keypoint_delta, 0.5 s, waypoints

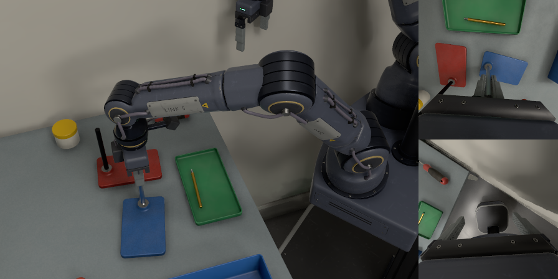R 109 765 1124, 0 100 0, 57 0 82, 110. L -165 860 713, 0 100 0, 25 0 -97, 12. Camera 975, -1 72 69, 100 1 0

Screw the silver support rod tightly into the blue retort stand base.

R500500500500500500500500500 L501500500503501486494500514
